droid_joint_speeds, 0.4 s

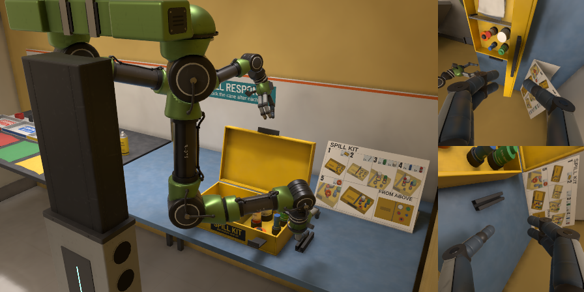R joints 47 -10 106 16 -91 -40, 440 -442 976, 82 0 -58, 57 -17 80, 55, tips 0 -36 145, 12 36 147, -12 35 147. L joints -22 65 39 4 -72 -144, 751 -126 1239, -21 -39 -90, 97 5 -25, 40, tips 0 29 145, 12 -28 147, -12 -28 147. Torso joints 796. Base. Camera -684 -814 1736, 77 51 -38, 55 -84 -1

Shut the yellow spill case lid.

[0.00, 0.00, 0.00, 0.00, 0.00, 0.00, 0.56, 0.000, 0.000, 0.000, 0.000, 0.000, 0.000, 0.000, 0.000, 0.000, 0.00, 0.01, -0.14, 0.00, 0.13, -0.05, 0.68, 0.000, 0.000, 0.000, 0.000, 0.000, 0.000, 0.000, 0.000, 0.000, 0.000, 0.000, 0.000, 0.000]
